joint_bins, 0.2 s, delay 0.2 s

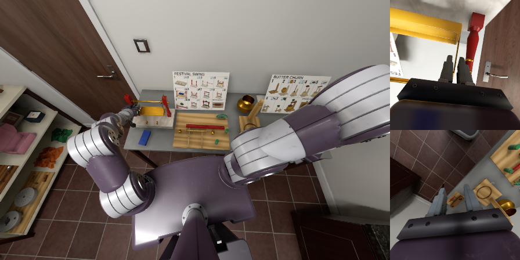R joints 87 -8 36 116 0 36 -32, 78 -456 345, 0 1 -100, 82 57 0, 40. L joints 18 55 64 23 -65 -31 42, 665 275 155, 81 -23 -55, 26 96 -1, 15. Torso joints 903. Base. Camera 4 -14 919, 45 -10 -89, -21 -98 0

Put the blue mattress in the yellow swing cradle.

127 128 128 128 128 128 129 110 129 101 147 141 140 133 128 39 128 128 128 128
